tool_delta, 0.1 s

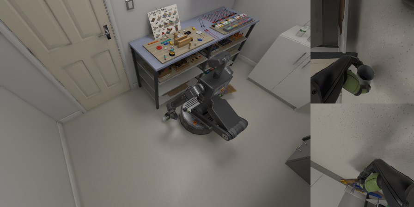R 951 1526 1170, 92 -7 39, 6 100 2, 0, tips 15 36 125, 21 50 125, 4 51 126, -12 51 123, -27 49 109. L 90 1622 848, -57 81 -13, 11 -8 -99, 54, tips 16 -13 125, 24 -82 126, 6 -80 126, -10 -41 57, -22 -41 51. Base. Camera 1696, -3 83 56, 100 4 0

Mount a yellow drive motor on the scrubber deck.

R500499500501500500500t508552464i496463475m501491496r501492496 L481502476500500500485t500483498i500504500m500512497r500500500l500500499 B500500500
